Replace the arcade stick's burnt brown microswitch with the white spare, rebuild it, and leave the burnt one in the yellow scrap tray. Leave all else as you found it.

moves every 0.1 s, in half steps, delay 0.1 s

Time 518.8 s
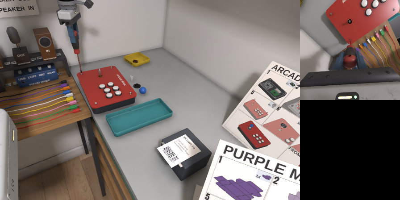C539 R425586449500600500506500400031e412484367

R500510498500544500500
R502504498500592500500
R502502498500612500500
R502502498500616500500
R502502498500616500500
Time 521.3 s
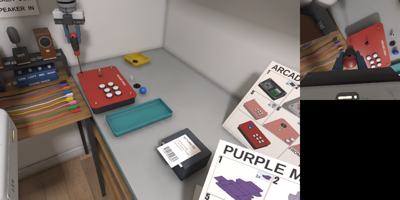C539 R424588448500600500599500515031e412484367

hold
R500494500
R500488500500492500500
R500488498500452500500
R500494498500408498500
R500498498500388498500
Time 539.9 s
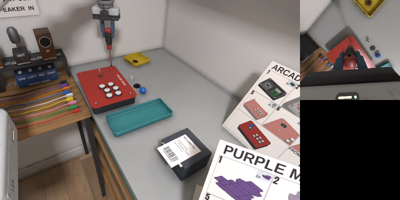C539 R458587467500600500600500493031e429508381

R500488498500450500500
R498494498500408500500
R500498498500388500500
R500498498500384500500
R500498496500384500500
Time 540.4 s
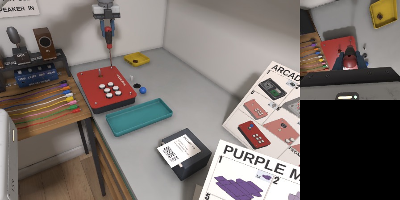C539 R457586467500600500587500549031e429507380

R500498498500384498500
R500500498500384498500
R500500498500384500500
R502498498500386500500
R502498498500386500500
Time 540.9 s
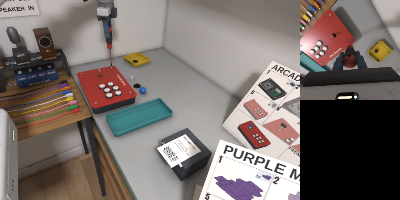C539 R458586466500600500498500600031e429506380

R502498498500384498500
R502498500500384498500
R500498500500384500500
R500500500498384500500
R502500500500384498500
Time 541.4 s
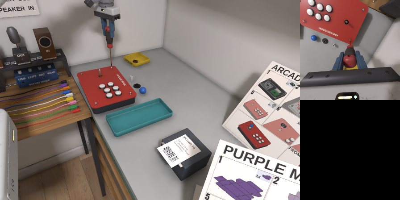C539 R458586466500600500411500546031e430506380

R502500502500384498500
R500498502500384498500
R500498502500384500500
R500498502500384500500
R500500502500384498500
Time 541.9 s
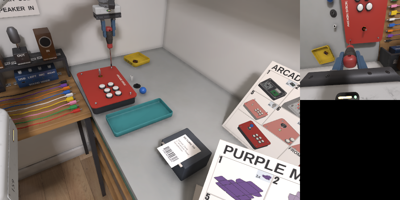C539 R458586467500600500418500443031e430507380

R498500502500384498500
R498500502500392500500
R500506500500432500500
R500512500500482500500
R500510498500544500500
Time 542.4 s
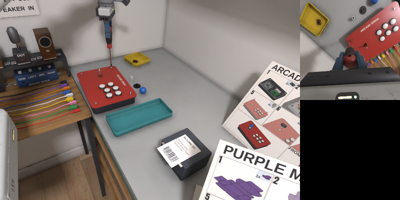C539 R458586467500600500498500400031e430508381

R500502498500592500500
R502502498500612502500
R502502498500616502500
R500502498500616500500
R498502498500616500500
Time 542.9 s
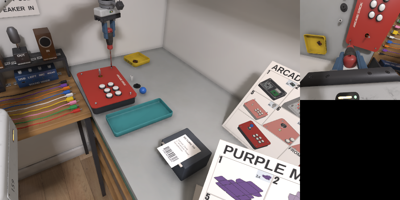C539 R459587467500600500429500429031e430508381

R498502498500616500500
R500502498500616502500
R498502498500616502500
R498502500500616500500
R496502500500616500500
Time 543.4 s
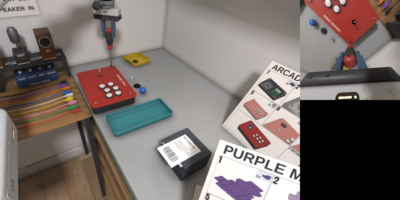C539 R458587466500600500404500529031e430507380

R498502500500616500500
R498502500502616502500
R500502500502616502500
R498502502500616500500
R498502502500616500500
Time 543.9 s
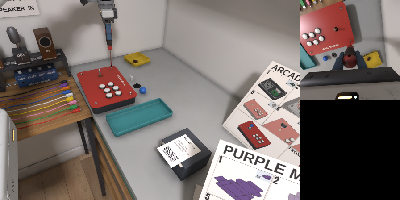C539 R458587466500600500481500598031e429506380

R500502502500616500500
R500502502502616502500
R500502502500616502500
R500502502500616500500
R500502502500616500500
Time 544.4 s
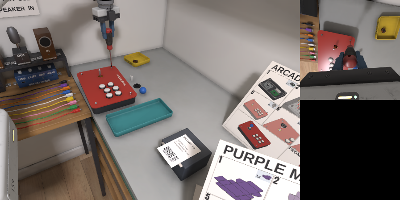C539 R457587467500600500578500563031e429507380

R502502502500608500500
R502502500500568500500
R500502500500524500500
R500502500500504500500
hold
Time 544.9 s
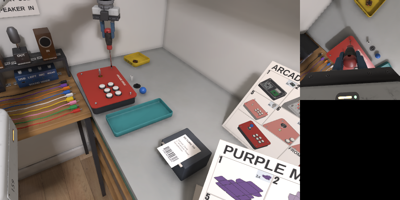C539 R458587467500600500600500494031e429507381

R500500500
R500494500
R500488500500490500500
R500488498500450500500
R498494498500408500500
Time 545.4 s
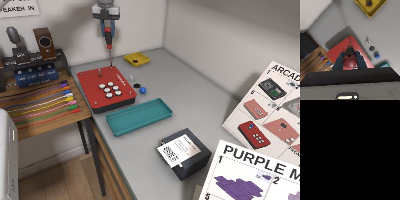C539 R458586467500600500600500501031e429507381

R498498498500388500500
R500500498500386500500
R500498496500386498500
R500498496500384498500
R500498498500384500500
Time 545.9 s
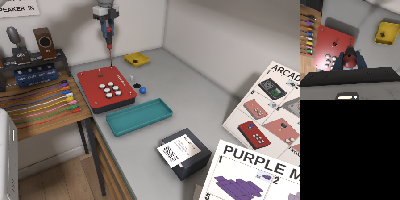C539 R458586466500600500550500586031e429506380

R502500498500384500500
R502500498500384500500
R500498498500384498500
R500498500500384498500
R502498500500384500500
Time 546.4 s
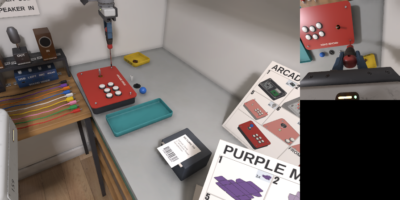C539 R458586466500600500447500585031e429506380

R504498500498384500500
R502500500500384498500
R500500502500384498500
R500498502500384498500
R502498502500384500500
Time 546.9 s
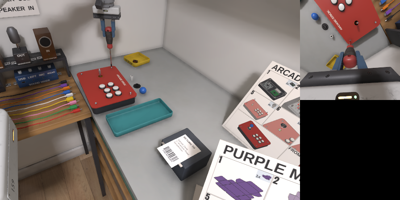C539 R458586466500600500400500493031e430506380

R500500502500384500500
R500500502500384498500
R498500502500384498500
R498498500500384498500
R498500500500392500500
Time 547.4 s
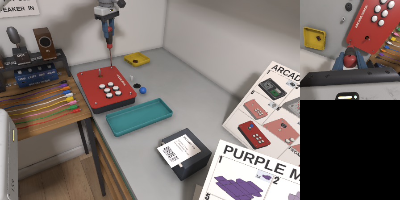C539 R458586467500600500460500409031e430507381

R500506500500432500500
R500512500500484500500
R502508500500544500500
R502502498500590500500
R502502498500612500500
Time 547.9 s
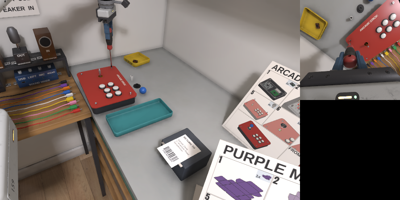C539 R458587467500600500476500403031e430508381

R500502498500616500500
R500502498500616500500
R500502498500616500500
R500502498500616502500
R500502498500616502500
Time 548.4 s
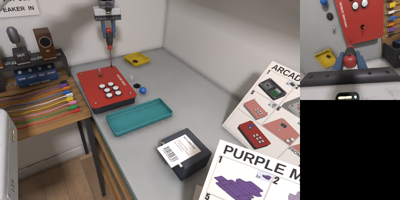C539 R459587466500600500403500476031e430507380

R498502498500616500500
R496502500500616500500
R498502500500616500500
R498502500500616502500
R498502500500616502500
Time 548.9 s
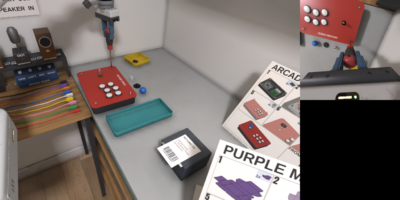C539 R458588466500600500433500574031e429507380

R498502500500616500500
R498502502500616500500
R498502502500616500500
R500502502500616502500
R500502502502616500500
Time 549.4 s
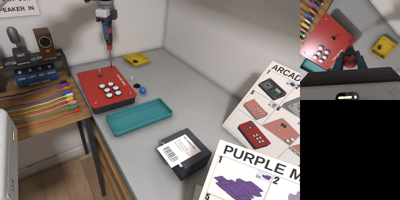C539 R457588466500600500534500594031e429507380

R500502502502616500500
R500502502500616500500
R502502502500616502500
R502502502500608500500
R500502500500568500500
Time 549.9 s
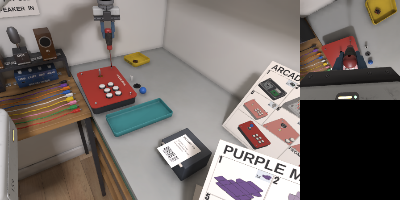C539 R458588467500600500599500515031e429507381

R500502500500526500500
hold
hold
R500494500
R500488500500490500500
R500488498500450500500
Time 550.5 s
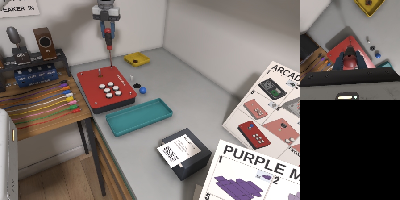C539 R458588467500600500600500494031e429508381

R498494498500408500500
R498498498500388500500
R498498498500384498500
R500498498500384498500
R500498498500384500500
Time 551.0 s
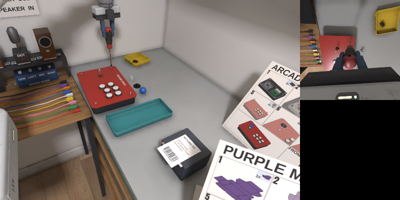C539 R457586467500600500575500566031e429506380

R502500498500384500500
R502500496500386500500
R500498498500386498500
R502498498500384498500
R502498500500382500500
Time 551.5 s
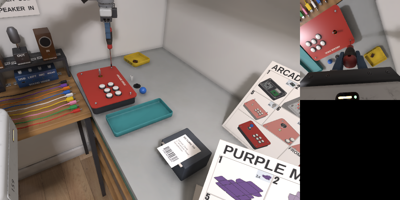C539 R458586466500600500488500599031e429506380

R502498500498384500500
R502500500500384498500
R500500500500384498500
R500498500500384498500
R502498502500384500500
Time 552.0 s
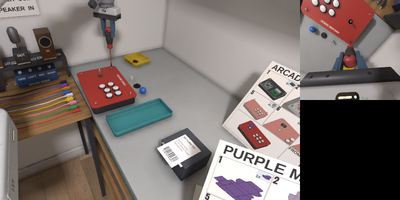C539 R458586466500600500403500525031e430506380

R502500502500384500500
R500500502500384498500
R498498502500384498500
R498498502500384498500
R500500502500384500500
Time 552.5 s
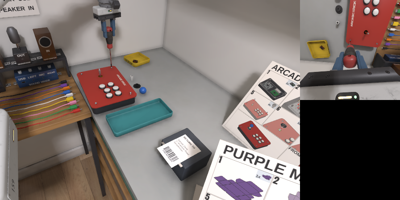C539 R458586467500600500433500426031e430507380

R500500500500392500500
R498506500500432498500
R498512500500484498500
R500510500500544500500
R502504498500590502500
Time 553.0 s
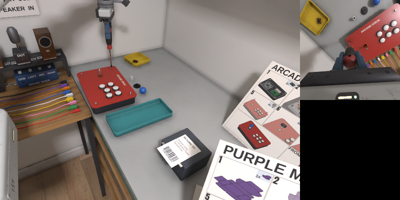C539 R458587467500600500497500400031e429508381

R502502498500612502500
R502502498500618502500
R500502498500618500500
R500502498500616500500
R498502498500616500500
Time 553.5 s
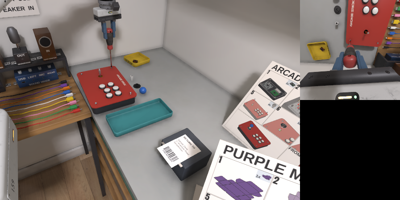C539 R459588467500600500416500446031e430508381

R500502498500616502500
R498502498500616502500
R498502498500616500500
R496502500500616500500
R498502500500616502500
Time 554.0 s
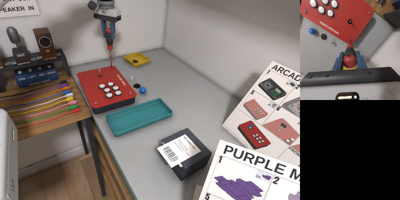C539 R458588466500600500413500549031e429507380

R498502500500616502500
R498502500500616502500
R498502500500616500500
R498502502500616500500
R498502502500616500500
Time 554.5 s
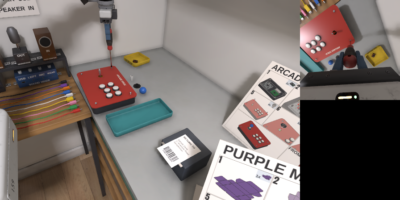C539 R458588466500600500491500600031e429507380

R500502502500616500500
R500502502502616502500
R502502502502616502500
R500502502500616500500
R500502502500608500500
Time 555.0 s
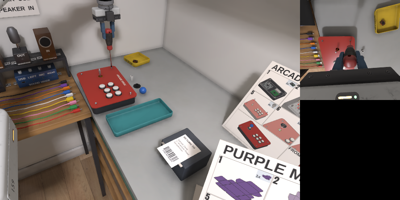C539 R458588467500600500589500545031e429507381

R500502502500568500500
R502502500500526500500
hold
hold
R500494500
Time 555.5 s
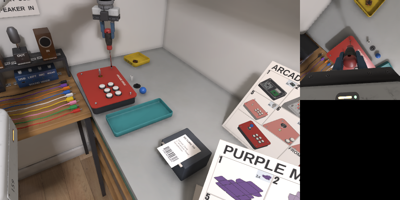C539 R457588467500600500600500494031e429508381

R500488500500490500500
R500488498500450500500
R500494498500408500500
R500498498500388500500
R500498498500386500500
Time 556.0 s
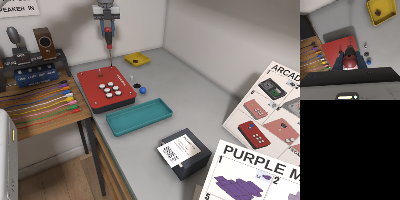C539 R458586467500600500592500539031e429507380

R498498496500386500500
R500498498500384498500
R500498498500384498500
R500498498500384500500
R502500498500384500500
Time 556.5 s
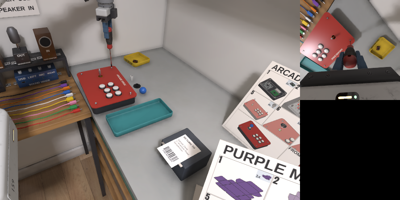C539 R458586466500600500520500598031e429506380

R502500498500384500500
R502500498500384498500
R502498500500384498500
R502498500500384498500
R502498502498384500500
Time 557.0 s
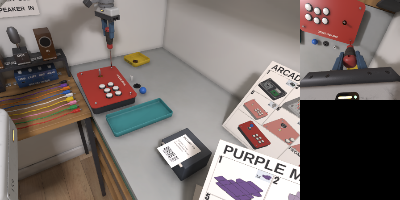C539 R458586466500600500416500555031e429506380

R500498502498384500500
R500500502500384498500
R500500500502384498500
R500498500500384500500
R500498502500384500500
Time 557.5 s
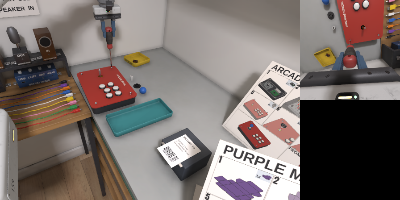C539 R458586467500600500412500452031e430507380

R500500504500384498500
R498500502500384498500
R498500500500392498500
R500506500500432500500
R500512500500484500500
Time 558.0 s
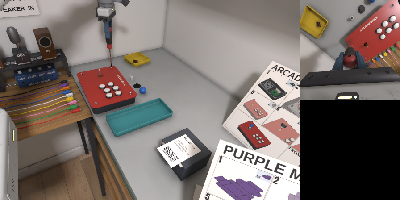C539 R458586467500600500495500400031e429507381

R500510498500544500500
R500502498500590500500
R502502498500612502500
R502502498500616502500
R500502498500616502500
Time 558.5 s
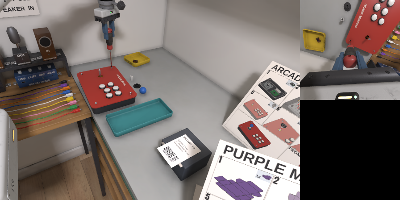C539 R459588467500600500438500422031e430508381

R500502498500616500500
R498502498500616500500
R498502498500616500500
R498502498500616502500
R500502500500616502500
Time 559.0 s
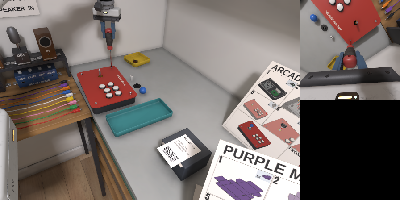C539 R458588466500600500402500518031e430507380

R498502500500616502500
R498502500500616500500
R496502500500616500500
R498502500500616500500
R498502500500616502500
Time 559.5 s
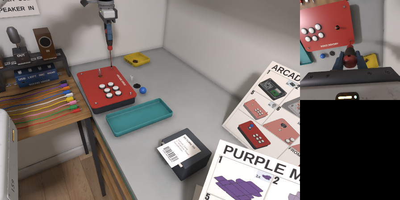C539 R458588466500600500470500595031e429507380

R500502502502616502500
R498502502500616500500
R498502502500616500500
R500502502500616500500
R502502502502616502500
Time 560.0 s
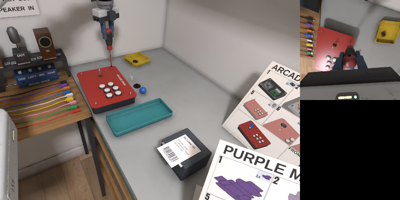C539 R457588467500600500570500571031e429507380

R502502502500616502500
R500502502500608500500
R500502502500568500500
R500502500500526500500
hold
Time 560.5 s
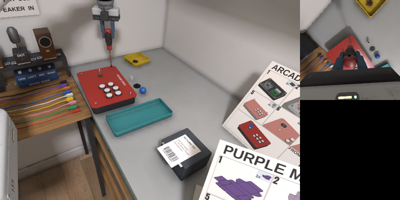C539 R458588467500600500600500495031e429508381

hold
R500494500
R500488500500490500500
R500488498500450500500
R498494498500408500500
R498498498500388500500
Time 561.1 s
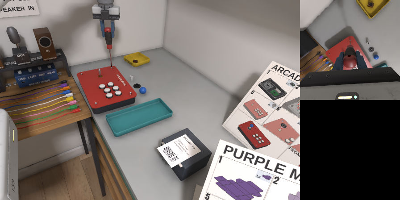C539 R458587467500600500600500501031e429507381

R500498498500384500500
R500498496500384498500
R500498498500384498500
R500498498500384500500
R502500498500384500500
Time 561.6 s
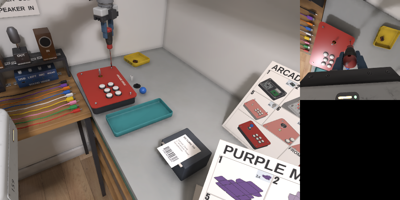C539 R457586466500600500540500592031e429506380

R502500498500386500500
R500498498500384500500
R502498500500384498500
R502498500500384498500
R502500500500384498500
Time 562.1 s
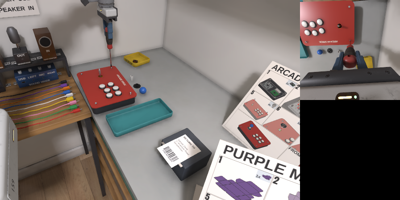C539 R458586466500600500438500579031e429506380

R502500500500384500500
R502498500500384500500
R500498502500384498500
R500498502500384498500
R500500502500384498500
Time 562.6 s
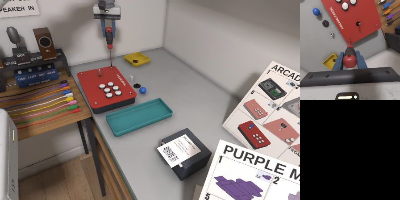C539 R459586466500600500402500482031e430507380

R500500502500384498500
R498500502500384498500
R498498502500384500500
R498500502500392500500
R500506500500432500500
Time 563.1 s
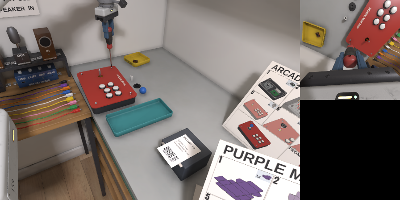C539 R458586467500600500470500405031e430507381

R500512500500482498500
R500510498500542500500
R500504498500586500500
R502502498500604502500
R502502498500608502500
